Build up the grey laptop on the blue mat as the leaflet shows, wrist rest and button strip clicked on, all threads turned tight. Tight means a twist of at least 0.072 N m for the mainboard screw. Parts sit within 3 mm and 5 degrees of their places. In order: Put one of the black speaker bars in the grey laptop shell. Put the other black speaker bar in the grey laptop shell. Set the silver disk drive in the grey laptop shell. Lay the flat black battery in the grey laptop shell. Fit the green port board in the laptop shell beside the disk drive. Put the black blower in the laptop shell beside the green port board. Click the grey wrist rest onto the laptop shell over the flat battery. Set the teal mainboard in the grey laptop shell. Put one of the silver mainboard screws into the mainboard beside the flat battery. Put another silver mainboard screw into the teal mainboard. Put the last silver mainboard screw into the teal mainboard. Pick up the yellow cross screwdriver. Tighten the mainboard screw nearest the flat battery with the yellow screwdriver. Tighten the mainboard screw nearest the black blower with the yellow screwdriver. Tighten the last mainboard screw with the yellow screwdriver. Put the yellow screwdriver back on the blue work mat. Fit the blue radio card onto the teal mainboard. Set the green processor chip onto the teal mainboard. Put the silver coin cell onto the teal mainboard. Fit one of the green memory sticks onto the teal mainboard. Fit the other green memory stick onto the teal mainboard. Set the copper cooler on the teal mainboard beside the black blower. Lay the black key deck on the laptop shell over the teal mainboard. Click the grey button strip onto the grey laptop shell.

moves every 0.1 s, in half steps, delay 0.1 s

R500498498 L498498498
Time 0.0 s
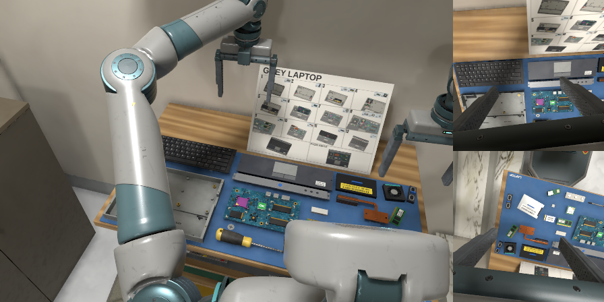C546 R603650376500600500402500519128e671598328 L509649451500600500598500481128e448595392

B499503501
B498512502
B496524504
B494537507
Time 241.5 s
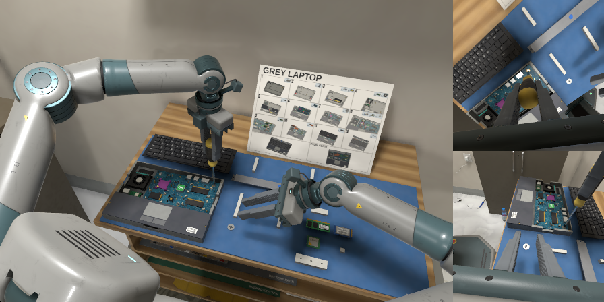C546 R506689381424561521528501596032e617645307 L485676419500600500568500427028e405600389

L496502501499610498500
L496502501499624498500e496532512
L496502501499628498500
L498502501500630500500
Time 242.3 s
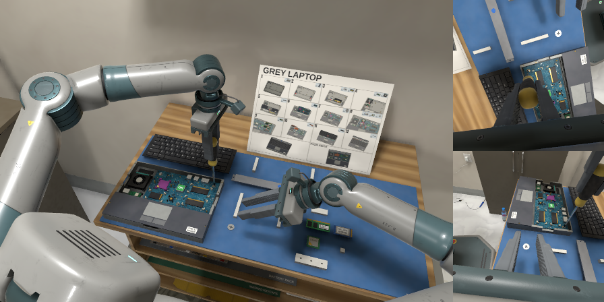C546 R506689381424561521528501596032e617645307 L485676420500600500452500412028e404608392

L500502500500630500500
L500502500500624500500
L499502498500592500500
hold
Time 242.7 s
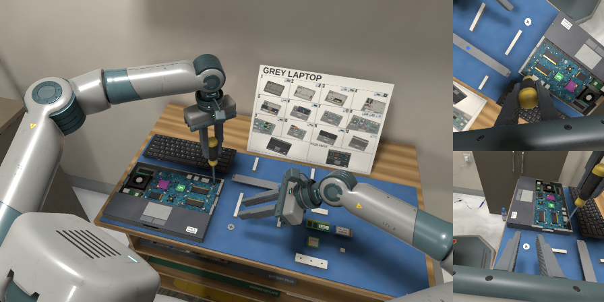C546 R506689381424561521528501596032e617645307 L485676421500600500408500461028e404612393

hold
hold
hold
hold
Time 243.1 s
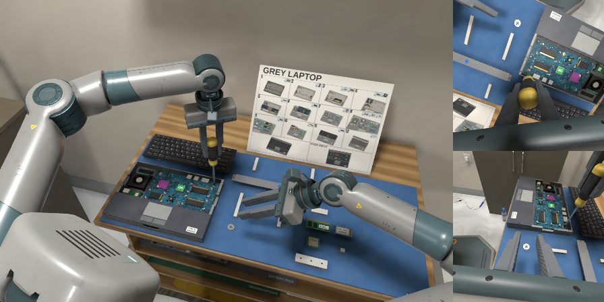C546 R506689381424561521528501596032e617645307 L485676421500600500403500474028e404613394

L499478498500500500500e509486496
L498456497498492501500e510474490
L497442492496476498500e506470491
L499442484492458496500e502472492
L499462477487436492500e486486497
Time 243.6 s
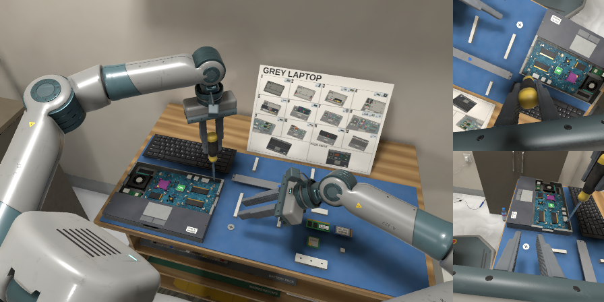C546 R506689381424561521528501596032e617645307 L485671420501600499405500468028e405610393

L497478471482416488500e471492500
L494492463481404486500e455500504
L492498457478398486500e442500503
L492500450478396486500e433500502
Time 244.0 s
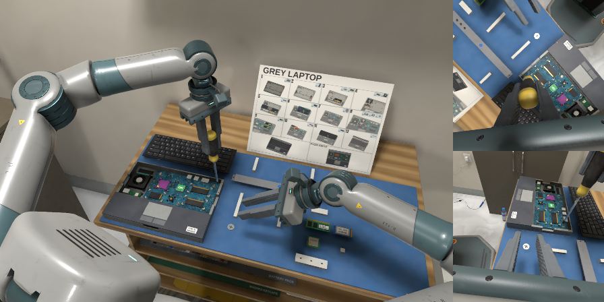C546 R506689381424561521528501596032e617645307 L485668416509599493428501430028e400608393

L492502445477396484500e428496498
L494502441475396485500e426492495
L494502438474398486500e429490493
L496502445467398491500e444492492
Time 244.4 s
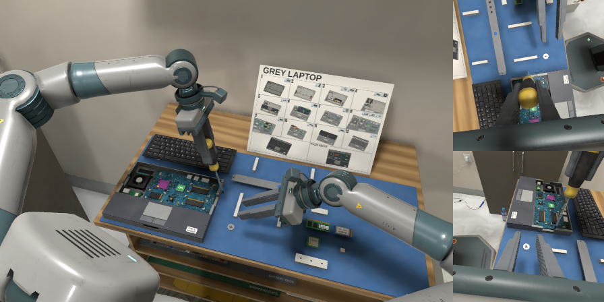C546 R506689381424561521528501596032e617645307 L485668408523597490477495403028e389607392

L501504451459402494500e455498494
L501506456452404494500e462504497
L502506457451404495500e459506497
L500506454448404495500e454500493
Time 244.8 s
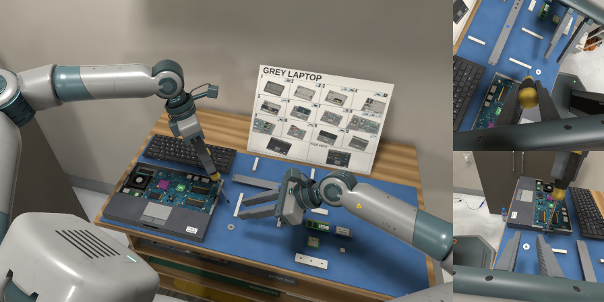C546 R506689381424561521528501596032e617645307 L485669400534593485529474408028e380605391

L498508451449406496500
L499510450448406495500
L504512449451408495500
L515512451459424497500
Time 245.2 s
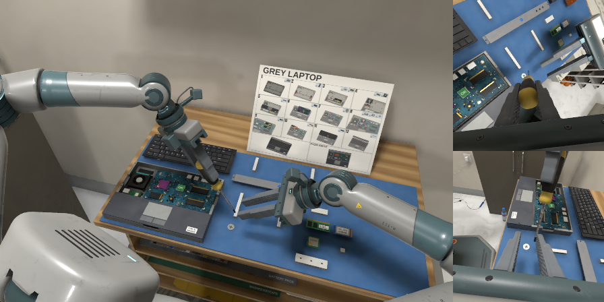C546 R506689381424561521528501596032e617645307 L485671393546587481568452444028e373604389

L524512454469444497500
L539512458482466498500e528480498
L550512466e546484503
L556514472e558488507
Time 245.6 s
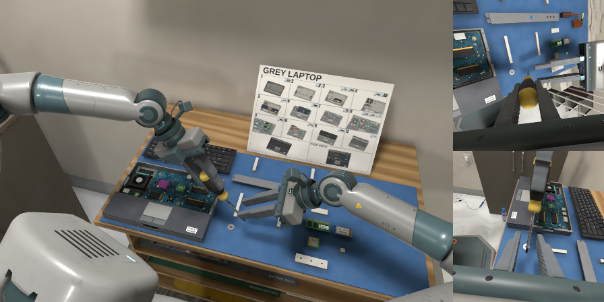C546 R506689381424561521528501596032e617645307 L490673386553583482579444476028e370602388

L553512478
L538510484
L520504491
hold
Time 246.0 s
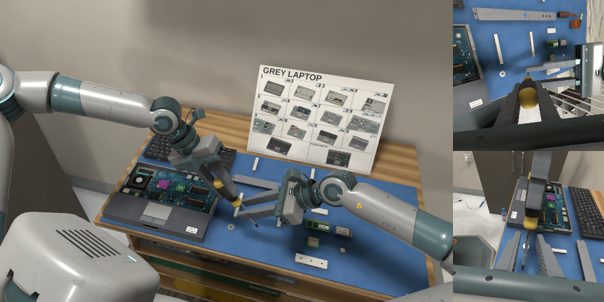C546 R506689381424561521528501596032e617645307 L498676383553583482580444478028e379600389

hold
hold
hold
R499498498502500499468
hold
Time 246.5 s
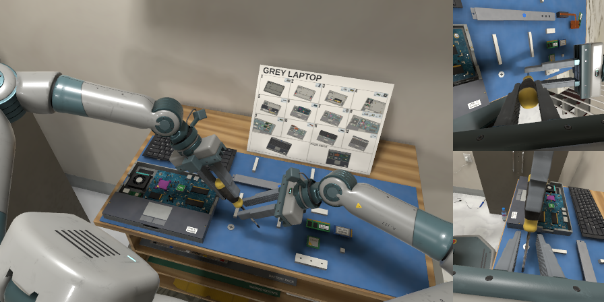C546 R506689381424561521528501596032e617645307 L499676383553583482580444478028e380600389

hold
hold
L496498498500500500521
hold
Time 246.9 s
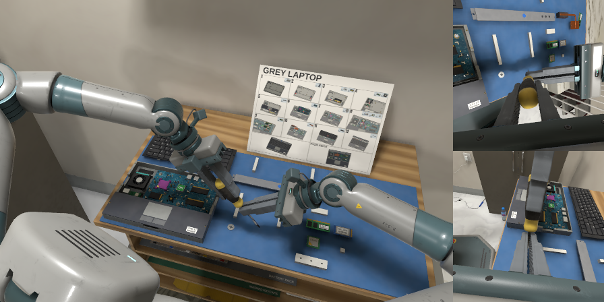C546 R506689381424561522528500596005e617645307 L499676383554583482580444478028e380599389

hold
hold
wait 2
L482472502
L464444510
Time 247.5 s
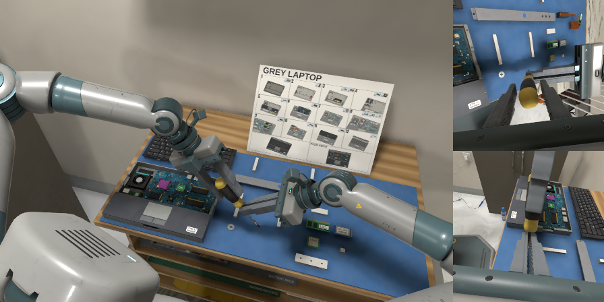C546 R506689381424561522528500596005e617645307 L499676383553583482580444478049e380599389

L442412518
L428394522e429476474
L414394530499500503500e425474469
R498500497499500498500 L402402541502500506500e427476468
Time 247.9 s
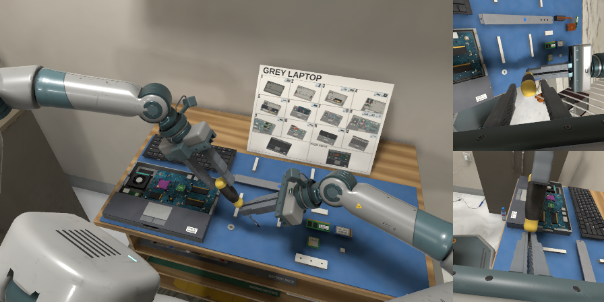C546 R506689381424561522528500596005e617645307 L492665385554583483580444478049e372597386

R503508491495500486500 L389426554503502512500e432484471
R508518483490498471500 L379448568506502515500e439490474
R513526477488498457500 L372468575506500520500e445494477
R517530476486500451500 L369476578507500522500e451496478
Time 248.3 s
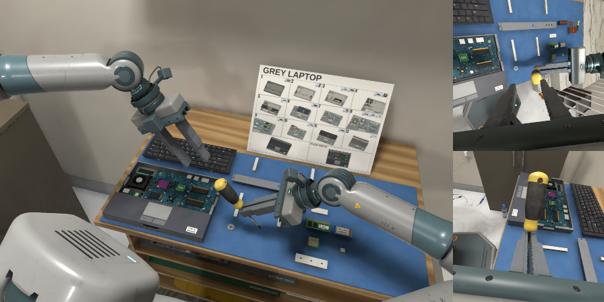C546 R506690380428566520527501596005e617644308 L476652393550585484582448477049e360593381

R519530475486500451500 L367478579507500522500e456496479
R521528474486500451500 L369480578507500522500e463496482
R522526473486500451500 L368480580507500522500e469496483
R522526473485500450500e464462583 L368480580509500523500e474494484
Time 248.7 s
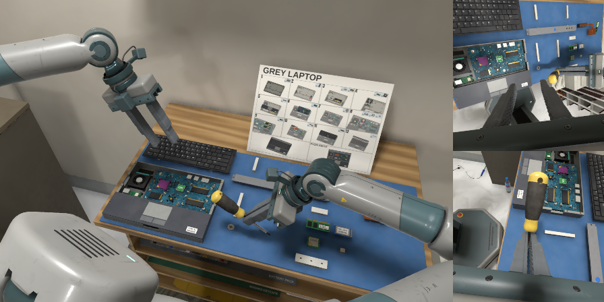C546 R509695376447584514527501596005e614640317 L455648406540591487587458475049e352593377

R521526474485500450500 L367478581509500523500e481494486
R522524475487500449500 L368478580509500523500e485494489
R520524476487500449500 L367478579509498523500e489496491
R520526476486500451500 L367478579509498523500e494496495
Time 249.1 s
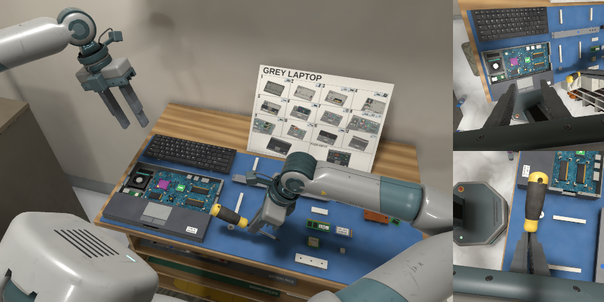C546 R513700372472596507527501596005e608634330 L434645418529595490591469474049e347592374

R517532479489500459500 L368478580509500523500e501496497
R515540480490500468500 L367476581509500523500e506494501
R510552483 L368478580509500523500e511496505
R507558488 L370476579509500523500e515496507
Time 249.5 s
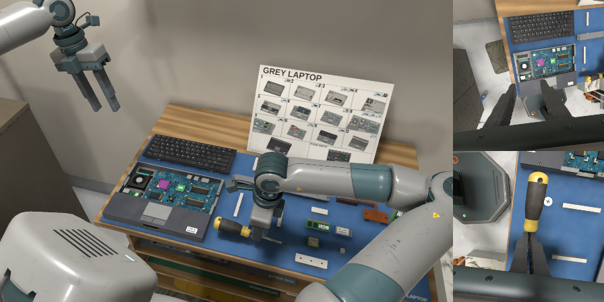C546 R516706369497600500528500596005e599631345 L411641433516598494595483473049e346591372

R502552492 L372478578509500523500e521496510
R501538497 L379478575507500522500
L401482561508500519500
R499508498 L427486545506500515500
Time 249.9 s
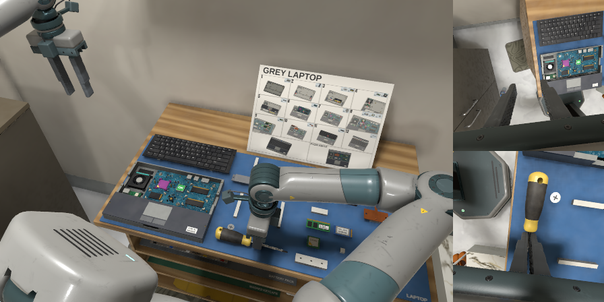C546 R517713368499600500528501596005e598635346 L393638443507600497596493472049e347590373

L456492525
L477496513
hold
hold
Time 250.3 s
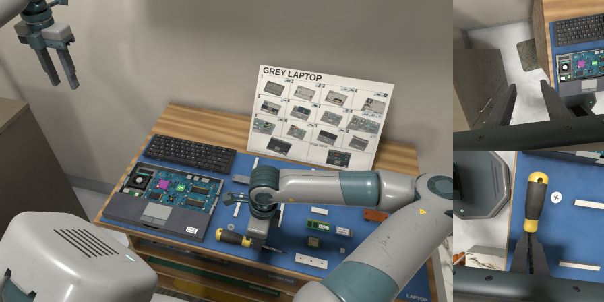C546 R517715368499600500528500596005e598635346 L384637449501600499596499472049e349591374

hold
L501498497
hold
hold
L502498496
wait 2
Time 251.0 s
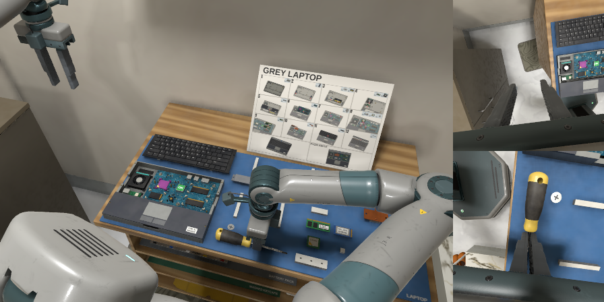C546 R517715368499600500528501596005e598635346 L383637449500600500596500472049e350590374

hold
hold
R499500498499500498511
hold
hold
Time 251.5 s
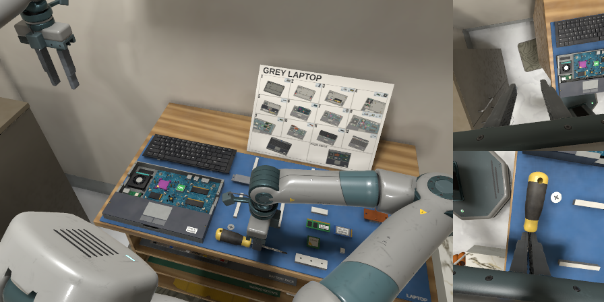C546 R517715368499600500528501596005e598635346 L384637449500600500596500472049e350590374

hold
R501482497
R501456497 L501498497
R507424500
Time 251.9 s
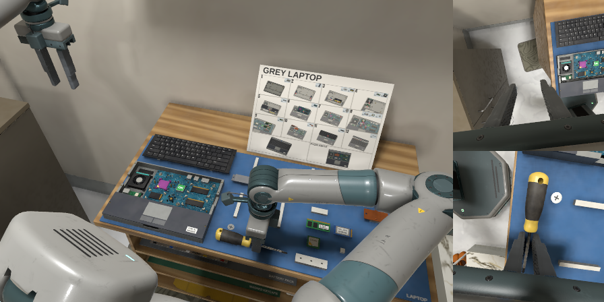C546 R517715368500600499528501596016e598635347 L384637449500600500596500472049e350590374

R521400503
R548406506
R584436510e550476420
R612474515500500500528e562500399
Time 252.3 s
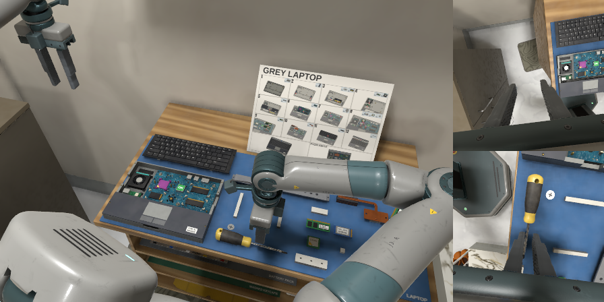C546 R519702369500600500528501596016e600629343 L384637450500600500596500472049e350590374

R629500518
R634514519
R637516520
R636518518 L499498498
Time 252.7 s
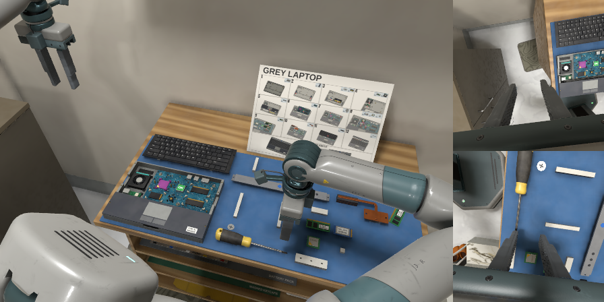C546 R538699372499600499527501596044e610630326 L384637449500600500596500472049e350591374

R636518518
R634518520e525520427
R633518521e521516435
R619516518e514506449
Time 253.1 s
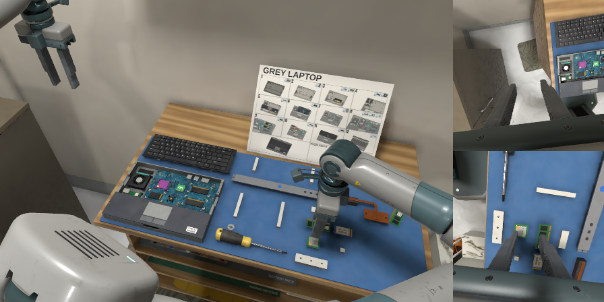C546 R559702375499600499527501596044e616635312 L384636450500600500596500472049e350591374

R598514513501498497500e510508464
R566508508
R537502504
hold
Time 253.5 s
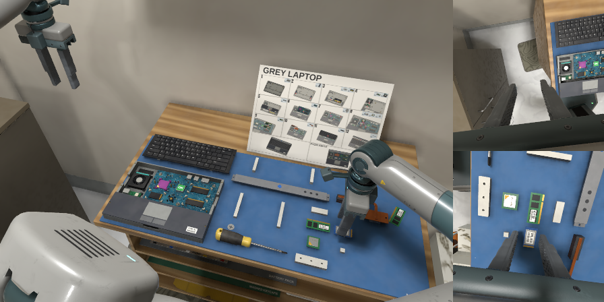C546 R576705378499600499527501596044e618636304 L384637450500600500596500472049e350590374

hold
hold
hold
R499520498
R499540498502502499500
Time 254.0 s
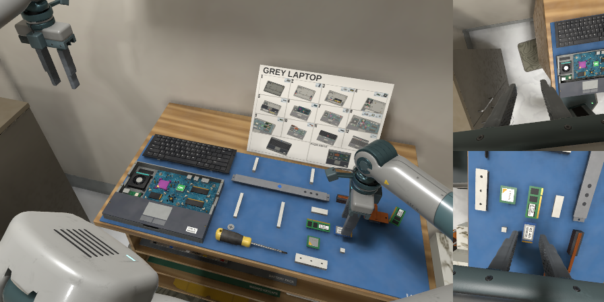C546 R578705379500600499527501596044e618636303 L384637450500600500596500472049e350590374

R498552497
R496546498
R498530497
hold
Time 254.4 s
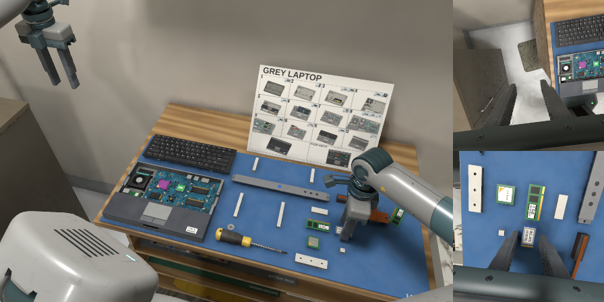C546 R578712378500600500527500596044e618638303 L384637450500600500596500472049e350590374

hold
hold
R499498498500500500478
hold
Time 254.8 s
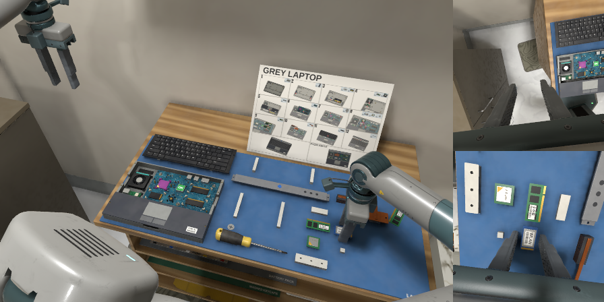C546 R578714378500600500528500596044e618639303 L384637450500600500596500472049e350590374

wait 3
R497498499500500500504
hold
hold
R499498498
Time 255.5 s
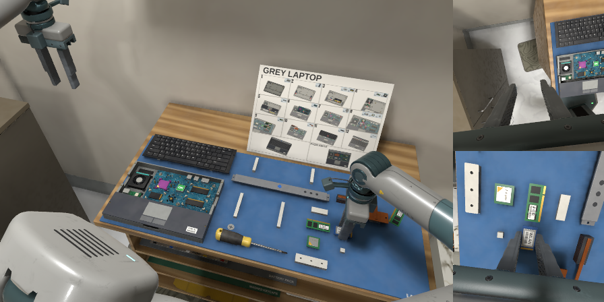C546 R578714378500600500528500596029e618639304 L384637450500600500596500472049e350590374

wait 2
R499464498
R494432499
R475402505
R446398510
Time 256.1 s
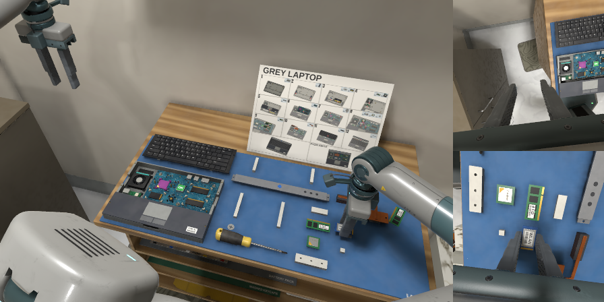C546 R578708379500600500528500596029e618638303 L384637450500600500596500472049e350590374

R407424520e481462568
R378458527
R360488533
R353502533
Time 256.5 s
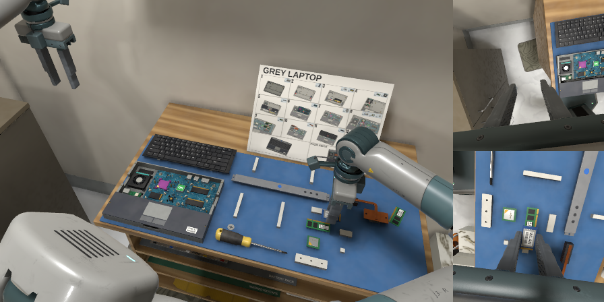C546 R564697382501600500528500596029e616633312 L384636450500600500596500472049e350590374

R350508532
R350508532e438482622
R350508532e428482625
R350508532e421482622
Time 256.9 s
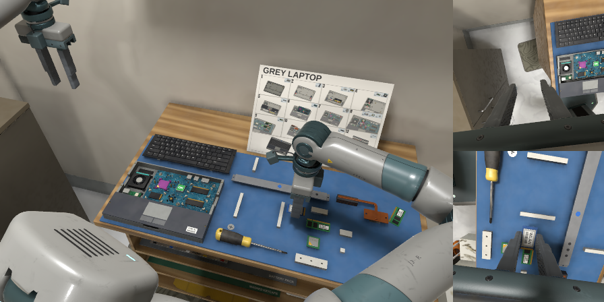C546 R541699387501600499528500596029e607630331 L384637450500600500596500472049e350590374

R350508532
R350510532
R350508532
R351508534e386494610
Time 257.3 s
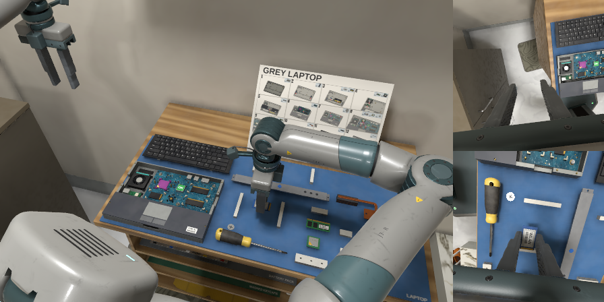C546 R517700392501600499528500596029e594627350 L384637450500600500596500472049e350590374

R351508534
R351508534
R350510532
R350510532
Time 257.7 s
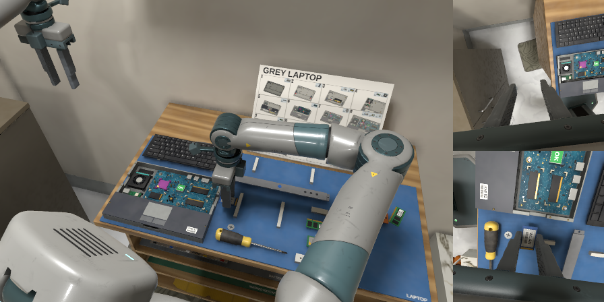C546 R494702398501600499528501596029e575627367 L384637450500600500596500472049e350590374

R352510531
R353508533e362506563
R353508533
R353508533
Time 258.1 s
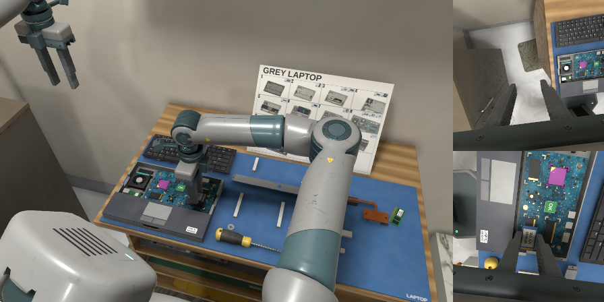C546 R470704403501600499528501596029e554628379 L384637450500600500596500472049e350590374

R359508531
R368508530
R395506523
R424504516504498502500
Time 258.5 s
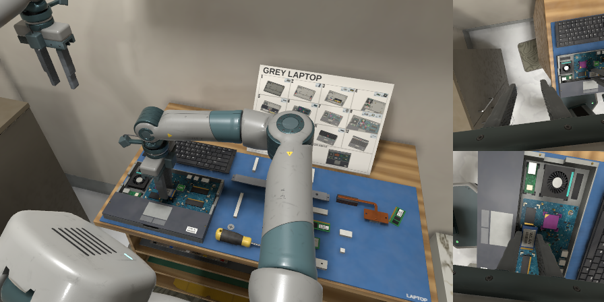C546 R448705408501600499528501596029e531629385 L383637450500600500596500472049e350590374

R458500509
hold
hold
R501498497
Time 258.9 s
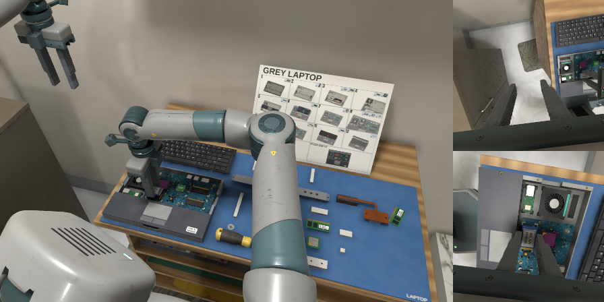C546 R440706410500600500527500596029e522630387 L383637450500600500596500472049e350590374

hold
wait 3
R505498497
hold
hold
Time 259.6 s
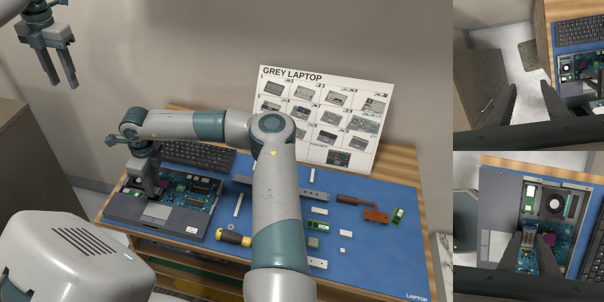C546 R440706410500600501527500596029e522630387 L383637450500600500596500472049e350590374

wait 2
R502512499499502498500
R502524499
R502530496
R501526497
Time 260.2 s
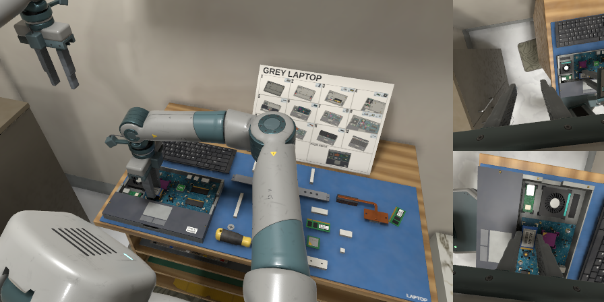C546 R440707410501600500527500596029e521631387 L383637450500600500596500472049e350590374

R502520496
R501516497
hold
R502504499
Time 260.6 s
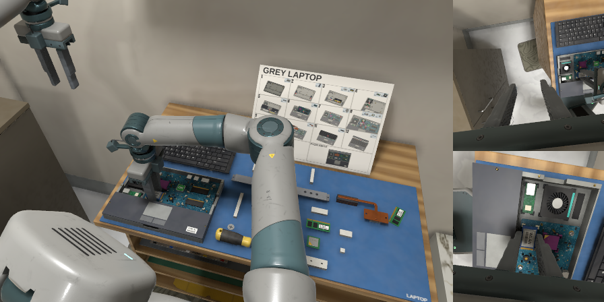C546 R440711410501600500528500596029e521633387 L383637450500600500596500472049e350590374

hold
hold
hold
R503498498500500500510
R501498497500500500505
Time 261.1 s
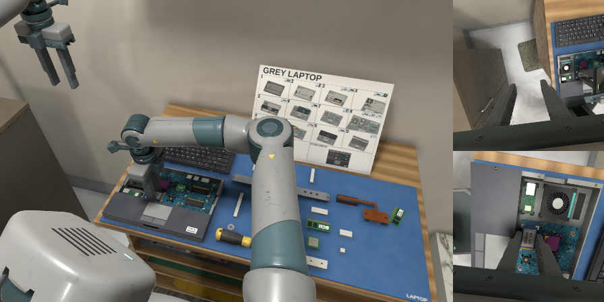C546 R440712410501600500527500596029e521634387 L383637450500600500596500472049e350590374

hold
hold
R501482497
R502454499
R514422493
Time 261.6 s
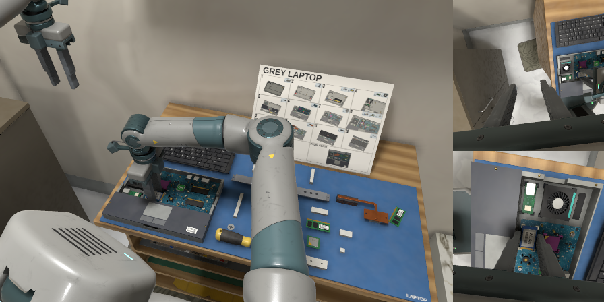C546 R440712410501600500528500596033e521634387 L383637450500600500596500472049e350590374

R538400484
R570418471
R602452464e602470479
R622482458498500501514e622486472
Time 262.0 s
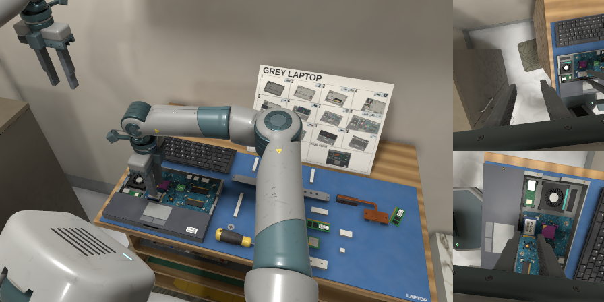C546 R445700408501600500528500596034e526626386 L383637449500600500596500472049e350590374

R633500453e632496466
R635506449
R636508448
R636508448
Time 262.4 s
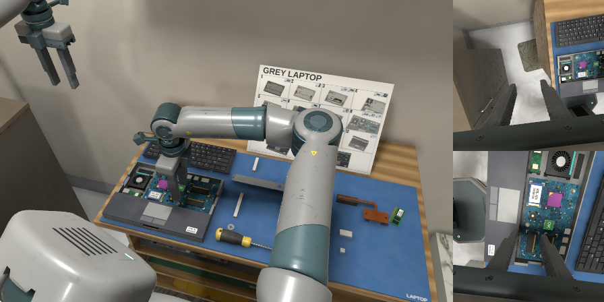C546 R464698402500600500527500596048e546624381 L384637450500600500596500472049e350590374

R636510448
R635510449
R635510449e624510423
R636510451e621510415
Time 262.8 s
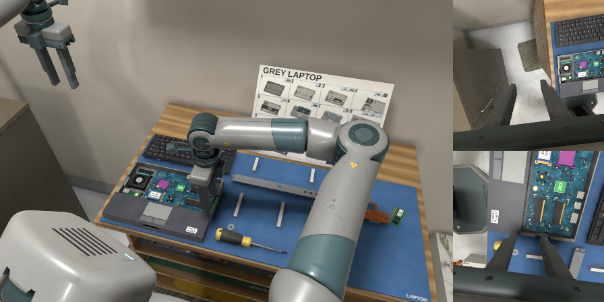C546 R486699394500600500527500596048e567626372 L384637450500600500596500472049e349590374

R636508451e614508408
R636508451
R635508449
R635510449
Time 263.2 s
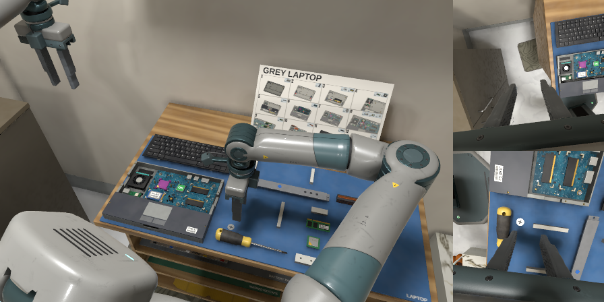C546 R507701387500600500527500596048e587627357 L384637450500600500596500472049e350591374

R635510449
R635510449e588518374
R633508450
R631508451
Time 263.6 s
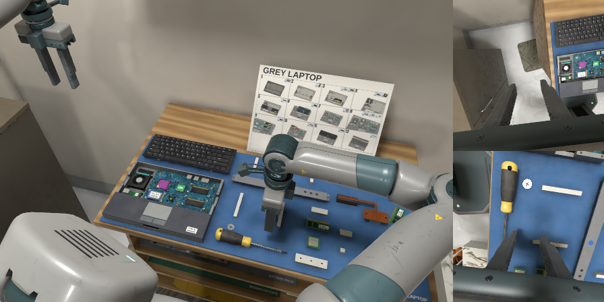C546 R529703380500600500527500596048e603631338 L384637450500600500596500472049e350591374

R625508453
R610508459
R584506467
R555502477
